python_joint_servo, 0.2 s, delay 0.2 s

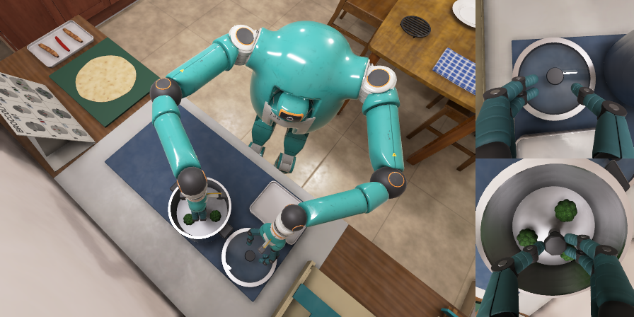R joints 97 51 -69 75 -88 93 -159, 578 -179 176, 4 2 -100, 92 39 4, 29, tips 0 -23 145, 12 23 146, -12 22 147. L joints 89 40 -72 79 -110 61 -57, 636 45 93, 41 -23 -88, -47 -88 1, 51, tips 0 34 145, 12 -33 147, -12 -33 147. Torso joints 466. Base. Camera 731 -32 1028, -39 -10 -92, -33 94 4
right.servo_j([1.687, 0.884, -1.196, 1.300, -1.539, 1.616, -2.767])
right.gripper.move(0.029)
right.move_thumb(0.000, -0.023, 0.145)
right.move_index(0.012, 0.023, 0.146)
right.move_middle(-0.012, 0.022, 0.147)
left.servo_j([1.553, 0.701, -1.252, 1.375, -1.915, 1.071, -0.993])
left.gripper.move(0.051)
left.move_thumb(0.000, 0.034, 0.145)
left.move_index(0.012, -0.033, 0.147)
left.move_middle(-0.012, -0.033, 0.147)
torso.move(0.466)
base.move(0.000, 0.000, 0.000)

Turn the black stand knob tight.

right.servo_j([1.716, 0.885, -1.239, 1.313, -1.532, 1.607, -1.944])
right.gripper.move(0.012)
right.move_thumb(0.000, 0.001, 0.134)
right.move_index(0.012, 0.003, 0.140)
right.move_middle(-0.012, 0.003, 0.140)
left.servo_j([1.556, 0.704, -1.251, 1.379, -1.916, 1.074, -0.990])
left.move_thumb(0.000, 0.035, 0.145)
left.move_index(0.012, -0.034, 0.147)
left.move_middle(-0.012, -0.034, 0.147)
